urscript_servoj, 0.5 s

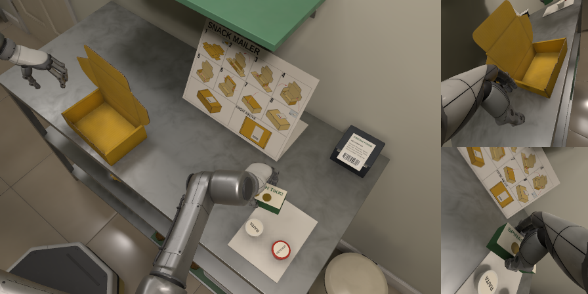R joints 21 60 -28 91 41 -51 13, 667 -536 968, 5 -25 -97, 98 20 0, 53, tips 13 15 134, 25 84 136, 7 85 135, -11 85 131. L joints 20 52 -36 125 45 -65 17, 547 217 992, 0 0 -100, -76 65 0, 63, tips 12 -11 134, 25 -91 136, 6 -91 135, -11 -91 131. Torso joints 873. Base. Camera 277 -711 1872, 41 33 -85, 62 -78 0
servoj([0.3697, 1.0426, -0.4893, 1.5822, 0.7079, -0.8974, 0.2223]) # right
rq_move(126) # right
set_thumb([0.013, 0.015, 0.134]) # right
set_index([0.025, 0.084, 0.136]) # right
set_middle([0.007, 0.085, 0.135]) # right
set_ring([-0.011, 0.085, 0.131]) # right
servoj([0.3555, 0.9037, -0.6201, 2.1882, 0.7851, -1.1379, 0.2927]) # left
rq_move(99) # left
set_thumb([0.012, -0.011, 0.134]) # left
set_index([0.025, -0.091, 0.136]) # left
set_middle([0.006, -0.091, 0.135]) # left
set_ring([-0.011, -0.091, 0.131]) # left
set_torso([0.873])
set_base([0.000, 0.000, 0.0000])

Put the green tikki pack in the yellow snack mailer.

servoj([0.3018, 1.0596, -0.5582, 1.9108, 0.7215, -0.9106, 0.1279]) # right
rq_move(162) # right
set_thumb([0.014, 0.033, 0.131]) # right
set_index([0.024, 0.073, 0.134]) # right
set_middle([0.007, 0.079, 0.134]) # right
set_ring([-0.011, 0.082, 0.131]) # right
servoj([0.3557, 0.9033, -0.6204, 2.1873, 0.7846, -1.1375, 0.2923]) # left
rq_move(98) # left
set_index([0.025, -0.090, 0.136]) # left
set_base([0.000, 0.000, -0.0003])
